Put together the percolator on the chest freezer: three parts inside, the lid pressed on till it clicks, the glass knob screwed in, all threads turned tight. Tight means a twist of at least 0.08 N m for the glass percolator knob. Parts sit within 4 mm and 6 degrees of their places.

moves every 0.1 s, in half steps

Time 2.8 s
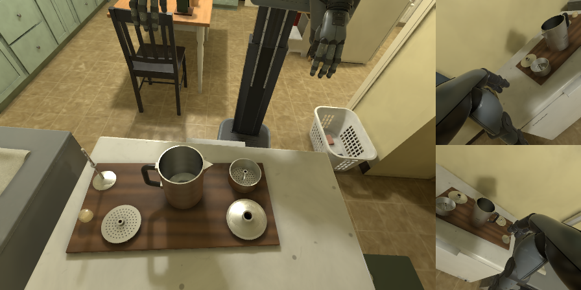C552 R463562411500600499486499401096t517487622i529606624m506607625r482607621e448544520 L581584405500600501514499599096t517513622i529394623m506393625r482393621e621605469

hold
B504500500
B514500500
B528500500
B541500500
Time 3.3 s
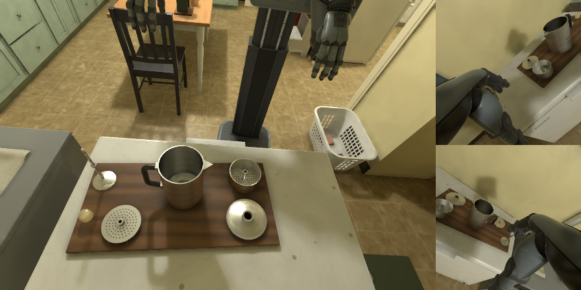C552 R462561405500600499486499401096t517487622i529606624m506607625r482607621e447544514 L580583399500600500514500599096t517513622i529394623m506393625r482393621e620605464

B551500501
B557500501
B560500501
B560500501
B557500500
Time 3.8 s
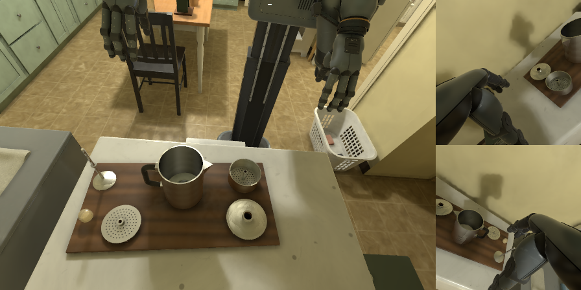C552 R458562372500600499487499401096t517487622i529606624m506607625r482607621e442544483 L576584366500600501514499599096t517513622i529394623m506393625r482393621e616605434

B549500500
B539500500
B526500500
B512500500
hold
